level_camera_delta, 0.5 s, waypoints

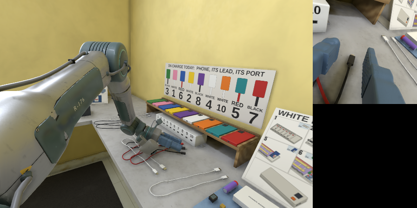R 118 384 617, 93 32 -21, -18 -13 -98, 40. Base. Camera 426, 1 28 96, 100 -4 0

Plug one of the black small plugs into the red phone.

R501500497500500500500
